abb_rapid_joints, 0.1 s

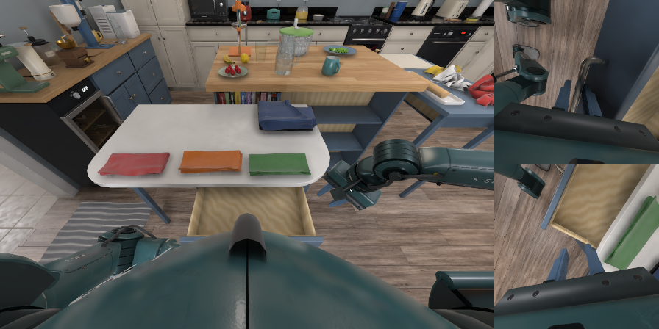R joints 103 71 -122 134 -106 60 -68, 350 -233 916, 18 17 -97, 70 67 25, 32. L joints 31 15 -96 108 14 -91 6, 237 -9 709, 27 0 -96, 96 -1 27, 22. Torso joints 414. Base. Head 0 49. Camera 107 0 1339, 66 0 -75, 0 -100 0
T_ROB_R: MoveAbsJ [103.3,70.8,-121.5,134.1,-106.0,60.0,-68.3], vmax, fine, tool0;
T_ROB_R: g_MoveTo 32.1;
T_ROB_L: MoveAbsJ [31.3,15.1,-96.3,108.4,13.8,-91.5,6.2], vmax, fine, tool0;
T_ROB_L: g_MoveTo 21.8;
Set_torso [414.2];
Set_base [0.0,0.0,0.0];
Set_head [0.1,48.8];

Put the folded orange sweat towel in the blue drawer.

T_ROB_L: MoveAbsJ [31.4,14.9,-96.2,108.2,14.2,-91.7,6.0], vmax, fine, tool0;
Set_base [0.2,0.2,0.0];
